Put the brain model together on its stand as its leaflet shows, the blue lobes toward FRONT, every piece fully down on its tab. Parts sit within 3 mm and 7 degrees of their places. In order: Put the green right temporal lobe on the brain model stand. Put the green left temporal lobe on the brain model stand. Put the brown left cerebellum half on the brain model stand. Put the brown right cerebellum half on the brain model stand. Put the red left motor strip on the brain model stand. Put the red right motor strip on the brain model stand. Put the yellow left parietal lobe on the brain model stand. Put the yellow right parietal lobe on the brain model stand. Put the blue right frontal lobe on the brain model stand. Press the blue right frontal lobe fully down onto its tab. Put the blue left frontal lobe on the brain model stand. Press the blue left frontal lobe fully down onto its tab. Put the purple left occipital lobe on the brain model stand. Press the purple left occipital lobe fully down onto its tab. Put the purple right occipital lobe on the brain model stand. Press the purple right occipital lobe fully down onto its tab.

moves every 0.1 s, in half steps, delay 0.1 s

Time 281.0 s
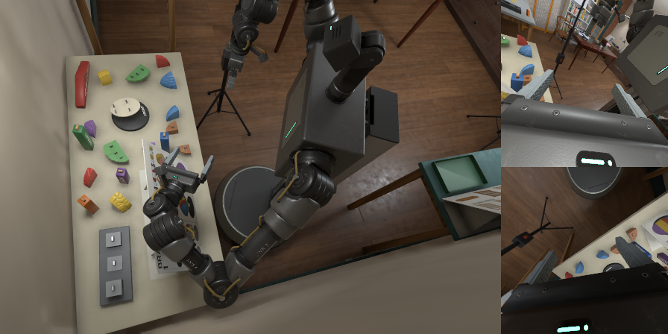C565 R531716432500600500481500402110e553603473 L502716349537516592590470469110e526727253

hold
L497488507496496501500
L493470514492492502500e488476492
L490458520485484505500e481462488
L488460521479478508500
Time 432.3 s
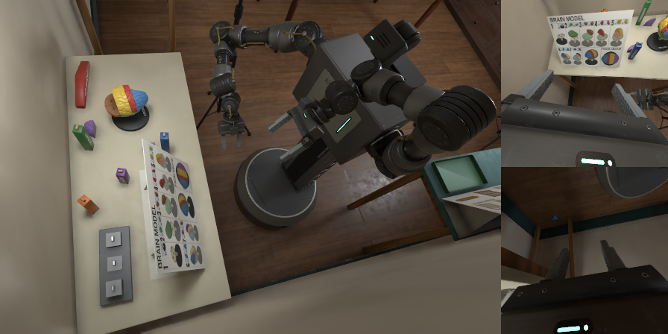C565 R542800399515585449596500528058e522734495 L559685347438571465483532593110e624601326

R500546500e500546500 L500548500e500546500
R498546499e500546500 L501546498e500546500
R500544500e500546500 L501544498e500546500
R500544500e500544500 L500544500e500544500
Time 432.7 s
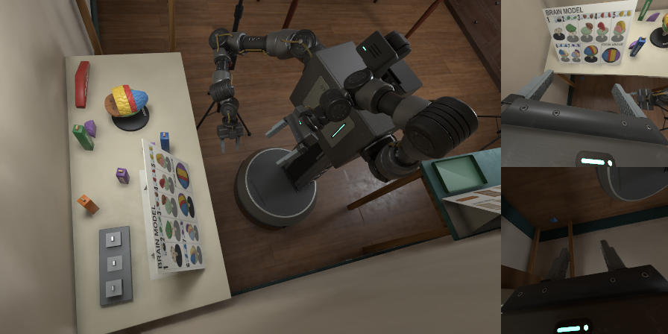C565 R542809399515585449596500528058e522743495 L559694346438571465483532593110e624610326

R500544500e500544500 L500544500e500544500
R500542500e500544500 L500542500e500544500
R500542500e500544500 L500542500e500544500
R502546501e500544500 L500546500e500544500
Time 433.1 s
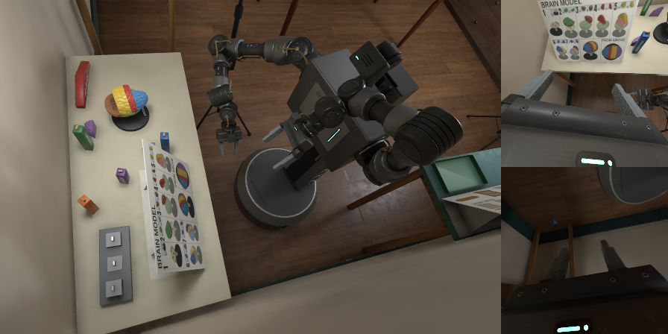C565 R542817399515585449596500528058e522752495 L559703346438571465483532593110e624619326

R502548501e500546500 L500548500e500546500
R500544500e500546500 L500544500e500546500
R498544499e500546500 L500544500e500546500
R501544498e498544499 L503544499e503544499
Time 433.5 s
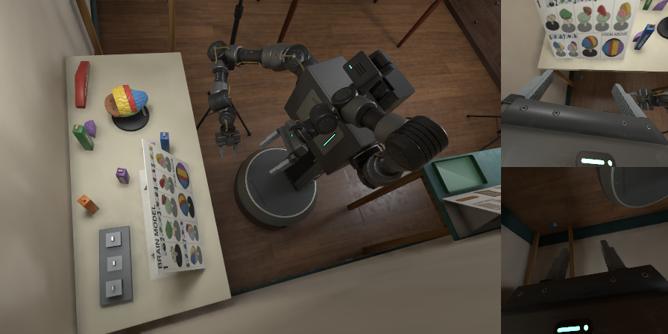C565 R542828399515585449596500528058e522764495 L558713347438571465483532593110e624630326

R501544498e498544499 L503544499e503544499
R500544500e500546500 L500546500e500546500
R500544500e500546500 L500546500e500546500
R500546500e500546500 L500546500e500546500
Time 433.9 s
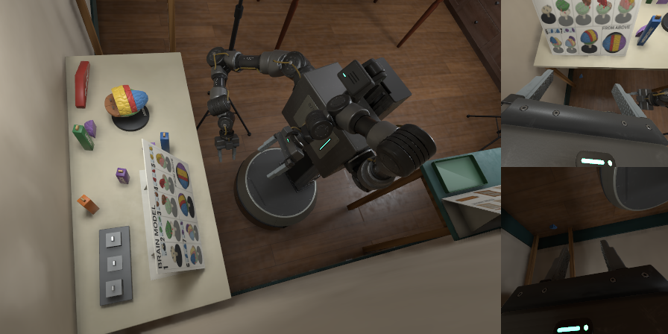C565 R542836399515585449596500528058e522770495 L559721346438571465483532593110e625637326

R500546500e500544500 L500544500e500544500
R500542500e500544500 L500542500e501544498
R500536500e497540501 L500536500e505544498
R500530500e496536500 L500530500e508538498
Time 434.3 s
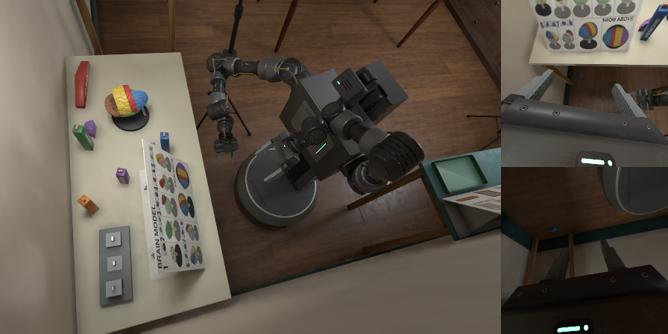C565 R542845399515585449596500528058e522781495 L559730346438571465483532593110e625648326

R500524500e497526501 L500522500e505528498
R500514500e500516500 L500514500e503518499
R500508500 L500508500
hold
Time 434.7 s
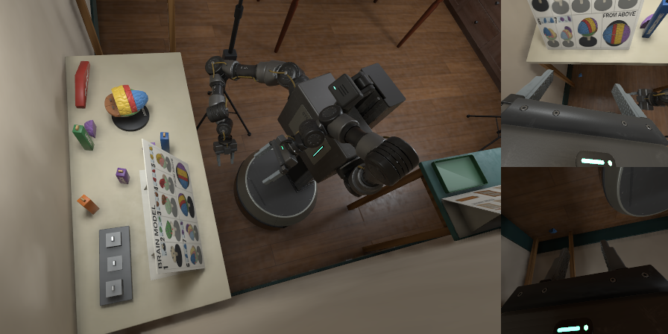C565 R542848399515585449596500528058e522785495 L558734346438571465483531593110e626652325

hold
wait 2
R502504501 L502504501
R502510501e500512500 L502510501e500512500
R500518500e498520499 L500518500e503520499
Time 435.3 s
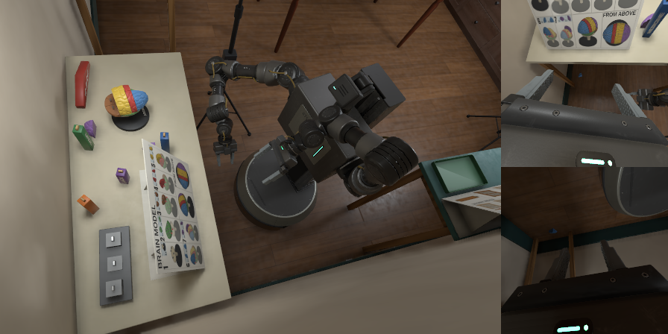C565 R542849399515585449596500528058e522786495 L559734347438571465483532593110e625653326

R500526500e498526499 L498526499e503528499
R500532500e500532500 L501532498e500532500
R500538500e500540500 L502538501e500540500
R500544500e500546500 L500544500e500544500
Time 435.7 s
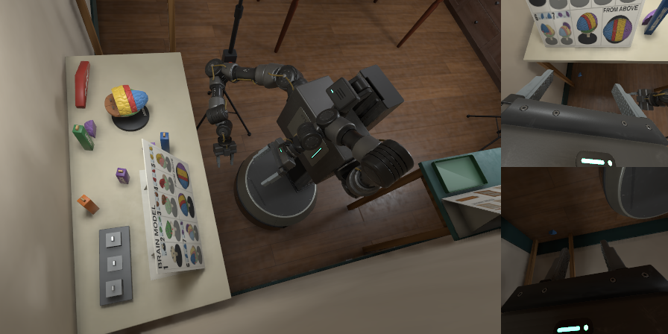C565 R542854399515585449596500528058e522790495 L559739346438571465483532593110e626657326

R501550498e500548500 L500550500e497548501
R500558500e504552500 L500558500e492548502
R500554500e504550502 L500554500e492548502
R500550500e502548501 L500550500e496546500
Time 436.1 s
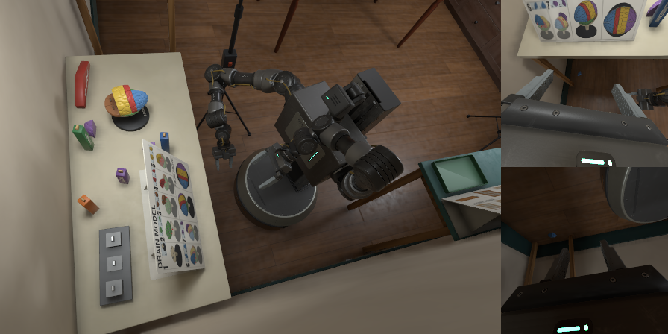C565 R542864399515585449596500528058e522800495 L559749347438571465483532593110e625666326

R500544500e500544500 L501546498e500546500
R500544500e500544500 L501546498e500544500
R500544500e500544500 L500544500e500544500
R500542500e500544500 L500542500e503544499
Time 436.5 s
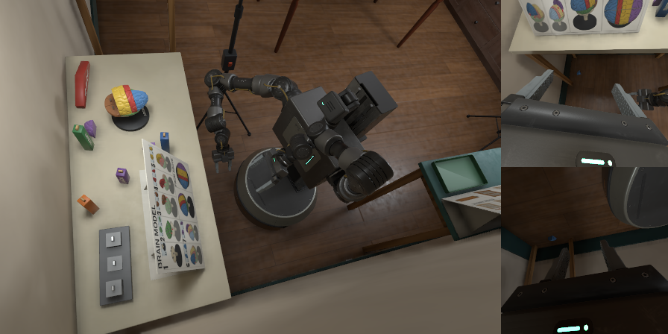C565 R542874399515585449596500528058e522811495 L559760346438570465483532593110e624678326

R500544500e500546500 L500544500e500546500
R500546500e500546500 L500546500e500546500
R500546500e500544500 L500546500e500546500
R500548500e500546500 L500548500e500546500
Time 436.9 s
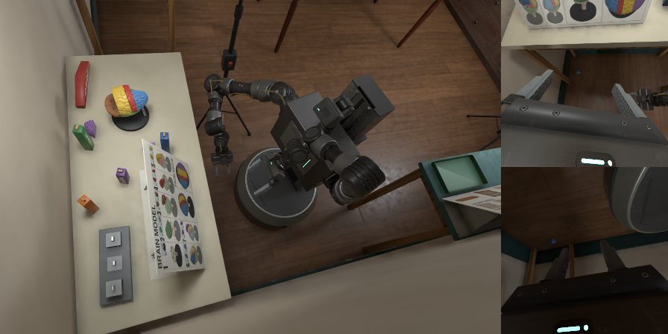C565 R542883399515585449596500528058e522820495 L558769346438571465483531593110e624687326

R500544500e500546500 L502544501e500546500
R500544500e500546500 L502544501e501546498
R500546500e500546500 L500546500e500546500
R500546500e500546500 L500546500e500546500
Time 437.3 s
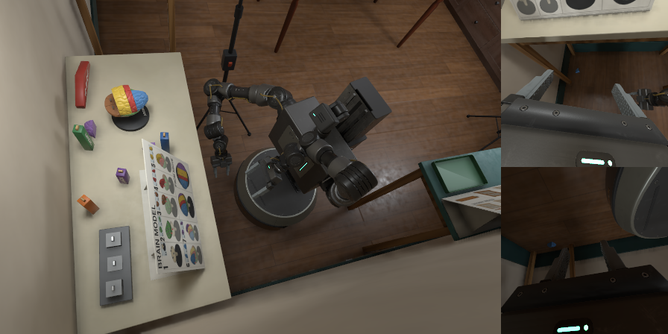C565 R542892399515585449596500528058e522829495 L559778347438571465483532593110e624696326

R500546500e500546500 L500544500e500546500
R500546500e500546500 L500546500e500546500
R500546500e500546500 L501546498e500546500
R500546500e500546500 L501546498e500546500
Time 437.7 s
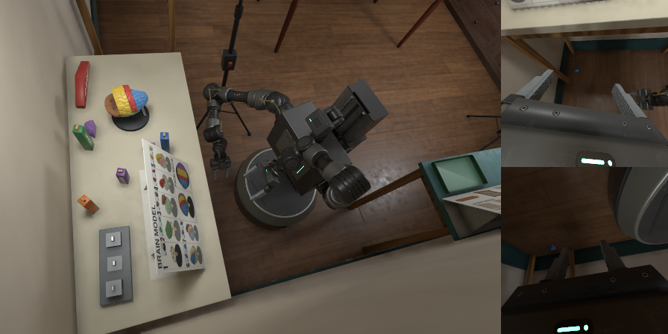C565 R542900399515585449596500528058e522836495 L559786347438571465483532593110e624703326

R500544500e500544500 L500544500e501544498
R500546500e500544500 L500546500e500544500
R500544500e500544500 L500546500e500544500
R500542500e500544500 L500544500e500544500
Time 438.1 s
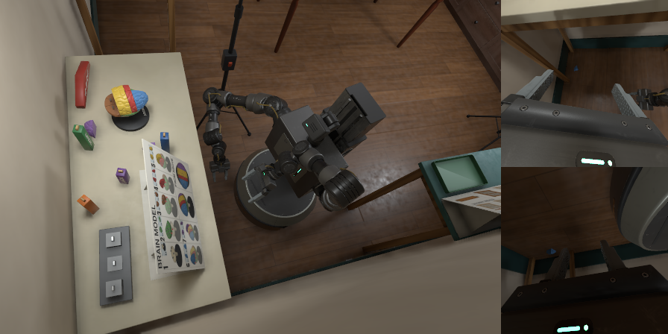C565 R542911399515585449596500528058e522847495 L559796346438571465483531593110e624714326

R500540500e500542500 L500540500e503544499
R500544500e500544500 L500542500e501544498
R500546500e500546500 L500544500e500544500
R500546500e500546500 L500546500e497546501
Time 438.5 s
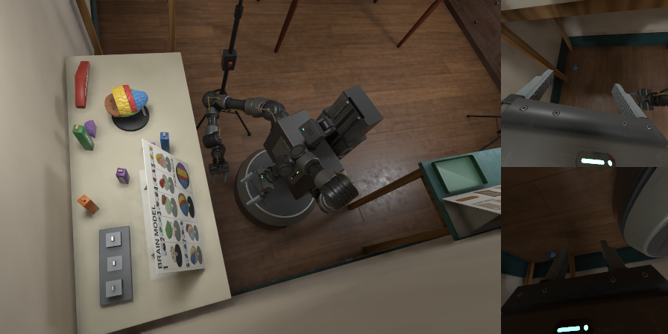C565 R542919399515585449596500528058e522856495 L559804346438571465483532593110e625723326

R500546500e500546500 L500546500e500546500
R500544500e500544500 L500544500e501546498
R500544500e500546500 L502546501e500546500
R500546500e500546500 L502546501e500546500
